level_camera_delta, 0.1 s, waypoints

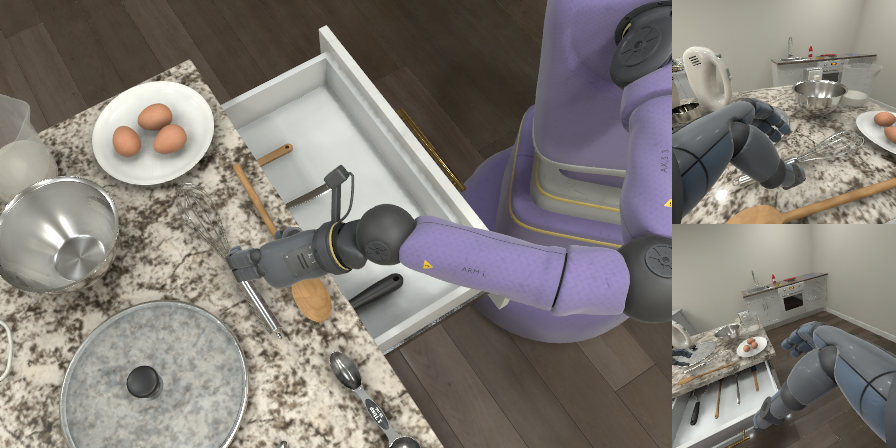R 79 615 958, -10 64 -76, -99 2 15, 83, tips 17 -11 104, 26 92 107, 7 92 107. L -135 829 366, -44 77 46, 82 13 56, 47, tips 17 -9 106, 26 -72 107, 7 -72 107. Camera 1084, -4 90 43, 100 4 0

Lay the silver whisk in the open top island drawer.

R500500500500500500500 L477540483499502500500t500500500i500500500m500500500
